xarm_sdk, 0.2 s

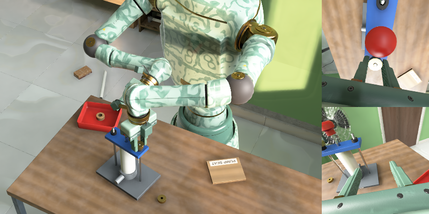R 463 -25 158, 95 6 -31, 7 -100 0, 64. L 572 146 207, 1 -1 -100, -100 6 -1, 29. Base. Camera 1299 878 1394, -53 -47 -70, -67 74 1
right.set_servo_cartesian([462.8, -24.6, 158.1, -179.6, -71.9, 3.4])
right.set_gripper_position(494)
left.set_servo_cartesian([571.8, 146.5, 206.5, -179.6, -0.3, -93.4])
left.set_gripper_position(221)
base.move(0.0, 0.0, 0.0)

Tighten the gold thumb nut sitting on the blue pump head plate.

right.set_servo_cartesian([462.7, -24.5, 158.2, -179.6, -71.9, 3.4])
left.set_servo_cartesian([571.2, 146.6, 206.0, -179.3, 0.1, -120.9])
left.set_gripper_position(190)
base.move(0.0, -0.1, 0.0)
